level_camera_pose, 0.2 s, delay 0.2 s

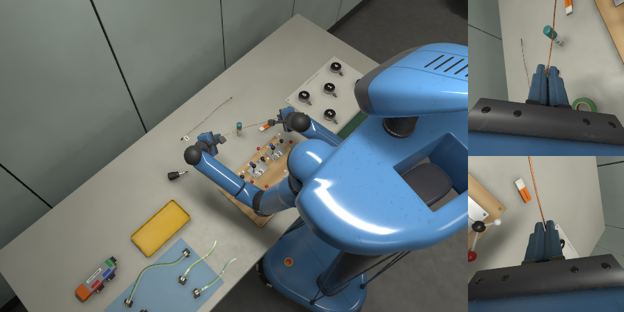R 168 1433 968, -24 75 62, -25 -67 70, 5. L -109 1426 862, 34 62 71, 26 66 -70, 7. Base. Camera 1608, -2 88 48, 100 3 0
R542858492476575562475433570005 L473857466534562571526566430007 B500500500

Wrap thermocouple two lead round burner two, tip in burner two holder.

R541858491477574563475433570000 L472857465534562571526567430000 B488478451
